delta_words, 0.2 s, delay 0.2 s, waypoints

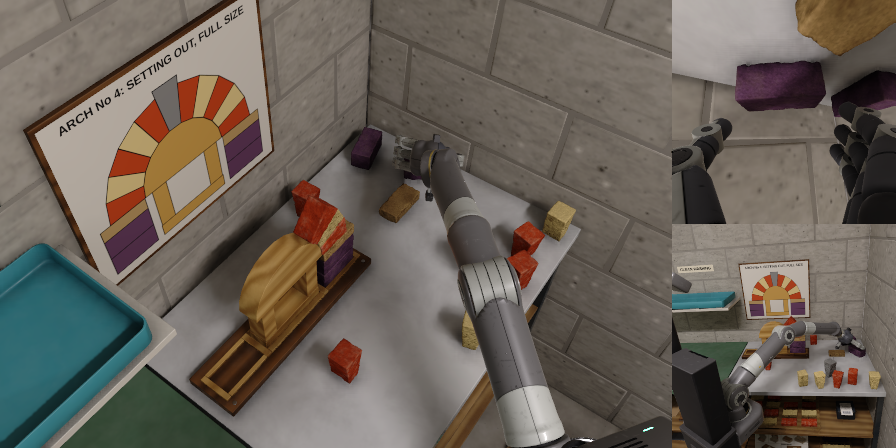R 238 1278 1299, 2 61 79, -99 -9 9, 130, tips 0 -78 175, 30 75 179, 0 76 179, -30 75 179. Base. Camera 1376, 0 77 64, 100 1 0

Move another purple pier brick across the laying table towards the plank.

R down 12 away 3 tipaway 0 open 1t500501501i500500500m500500500r500500500 B500500501
